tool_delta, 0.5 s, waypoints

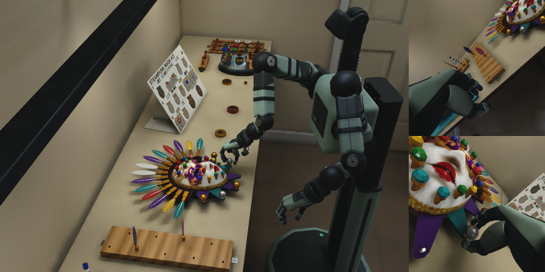R 91 1184 1441, 0 100 -1, -88 0 47, 33, tips 13 16 105, 20 61 106, 5 62 105, -8 35 48. L 252 1009 951, 0 100 0, 100 0 -7, 27, tips 13 -20 104, 18 -58 105, 3 -59 105, -10 -59 102. Base. Camera 1249, -1 59 81, 100 1 0

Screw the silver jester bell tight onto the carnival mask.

R501501500499500394506t499498500i500504500m500502500r500499507 L500499500500500500499t500501500i500500500m500500500r500500501 B500500500
